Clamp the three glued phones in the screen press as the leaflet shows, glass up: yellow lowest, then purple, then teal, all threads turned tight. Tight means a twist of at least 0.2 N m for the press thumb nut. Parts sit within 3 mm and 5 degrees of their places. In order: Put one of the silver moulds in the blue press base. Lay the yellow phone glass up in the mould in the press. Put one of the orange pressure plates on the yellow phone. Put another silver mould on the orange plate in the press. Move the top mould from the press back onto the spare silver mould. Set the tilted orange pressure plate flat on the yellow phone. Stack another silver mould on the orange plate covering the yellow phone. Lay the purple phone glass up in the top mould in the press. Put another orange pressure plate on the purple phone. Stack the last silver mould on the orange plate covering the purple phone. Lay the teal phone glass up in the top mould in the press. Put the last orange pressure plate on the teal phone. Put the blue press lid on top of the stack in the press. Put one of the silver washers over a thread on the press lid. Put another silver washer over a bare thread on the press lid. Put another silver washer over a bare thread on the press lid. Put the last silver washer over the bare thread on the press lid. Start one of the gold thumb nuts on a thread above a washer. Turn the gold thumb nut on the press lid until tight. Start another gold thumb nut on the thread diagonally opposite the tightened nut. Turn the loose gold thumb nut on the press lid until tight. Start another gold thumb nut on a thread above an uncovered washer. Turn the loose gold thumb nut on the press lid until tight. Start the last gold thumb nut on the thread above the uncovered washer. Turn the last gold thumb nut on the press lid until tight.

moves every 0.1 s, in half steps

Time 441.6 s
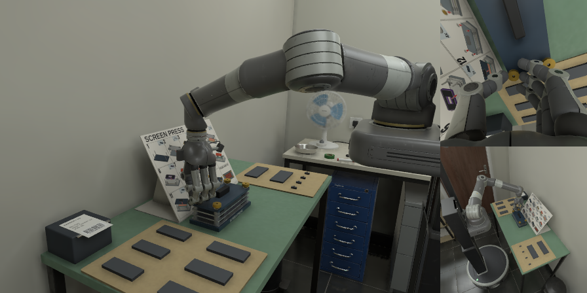C515 R482598479500600500555500417021t500477676i530516677m500521679r470517677e541500405

hold
hold
R502498498500480500500t500503499m500495498
R502496498500458500500t500501500m500498500
R500496500500430500500t500499500i500501500m500501500r500501500e498468512
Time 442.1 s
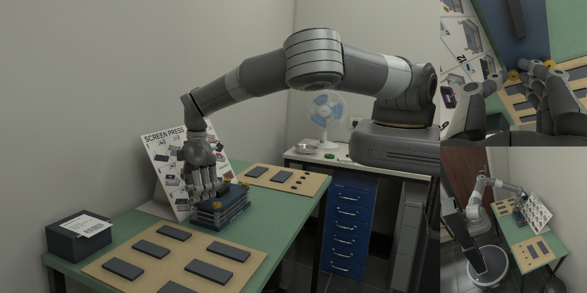C515 R482598479500600500565500424021t500477676i530516677m500521679r470517677e540497405

R500498500500404498500t500498500i500503500m500503500r500502500
R500500500500394498500t500496500i500504500m500504500r500504500
R500500500498394500500i500504500m500504500r500504500e497454523
R500498500498394500500t500497500m500503500
R500498502500394500500t500499500i500504501m500501500r500503501
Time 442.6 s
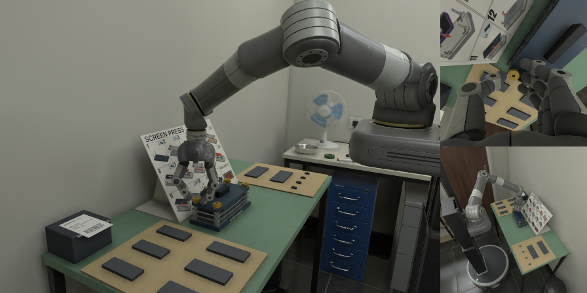C515 R482598479500600500599500512030t500473676i530521677m500526679r470521677e539485412

R500500500500394500500r500503501
R502500500500394500500i500503501e500458530
R500498500500394500500i500502500m500499499
R500498500500394500500r500501500
R500498500500394500500
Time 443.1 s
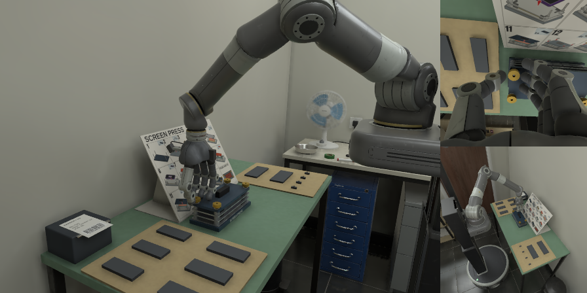C515 R482598479500600500540500592029t500473676i530524678m500525678r470524678e539472422

R502500500500394500500e503464536
R502500500502394500500
R500500500502394500500
R500500500500394500500
R502500500500394502500
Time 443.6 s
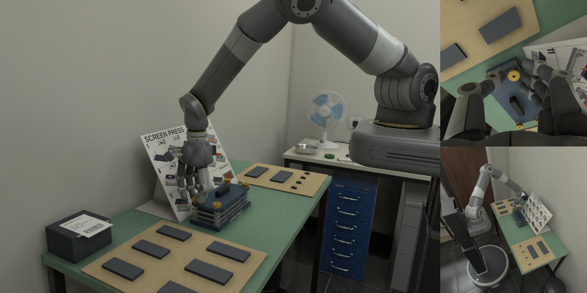C515 R482598479500600501441499581029t500473676i530525678m500525678r470525678e540462433

R502500500500394502500e507468546
R504502499502396502500
R502504502501408504500
R503502504501426504500
R502500502500458502500
